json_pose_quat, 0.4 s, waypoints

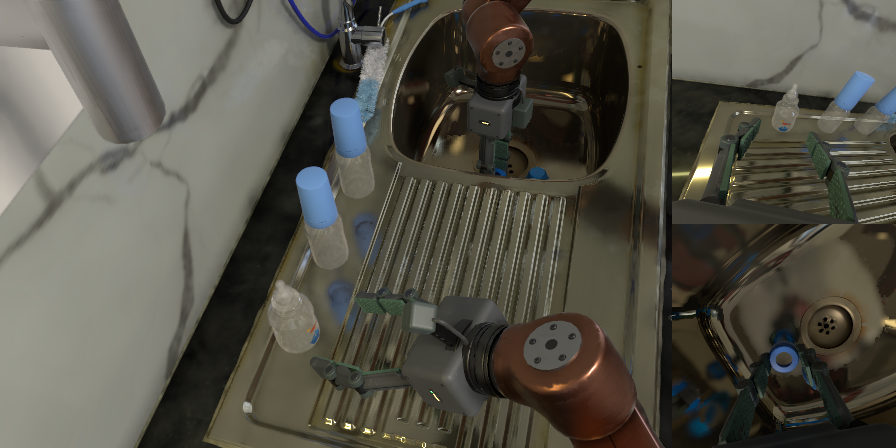R 594 -252 721, -1 5 -100, -22 -98 -4, 46. L 679 202 931, 83 -23 -50, -26 -96 0, 80. Camera 491 534 1578, 30 -57 -77, -94 -30 -15
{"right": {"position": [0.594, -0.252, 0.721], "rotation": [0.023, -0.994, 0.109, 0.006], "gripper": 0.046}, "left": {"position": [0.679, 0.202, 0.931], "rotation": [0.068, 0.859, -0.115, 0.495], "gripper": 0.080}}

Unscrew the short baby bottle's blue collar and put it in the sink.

{"right": {"position": [0.594, -0.252, 0.685], "rotation": [0.024, -0.994, 0.108, 0.002], "gripper": 0.037}, "left": {"position": [0.679, 0.202, 0.932], "rotation": [0.068, 0.858, -0.115, 0.495]}}
